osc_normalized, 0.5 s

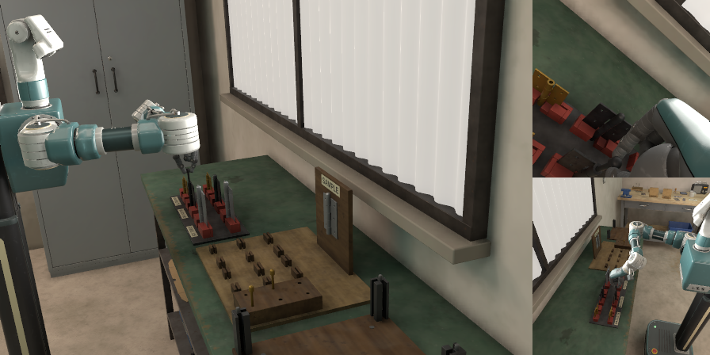R 459 88 934, 1 0 -100, 100 0 1, 2, tips 15 35 124, 16 58 125, 7 45 63, -10 43 56, -22 42 51. Base. Camera 187 -1647 1490, 28 90 -33, 95 -31 -6

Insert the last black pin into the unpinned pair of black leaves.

[0.001, -0.002, -0.204, 0.000, 0.000, 0.000, 1.00, 0.000, 0.000, 0.000, 0.000, 0.000, 0.000, 0.000, 0.000, 0.000, 0.000, 0.000, 0.000, 0.000, 0.000, 0.000, 0.000, 0.000, 0.000]
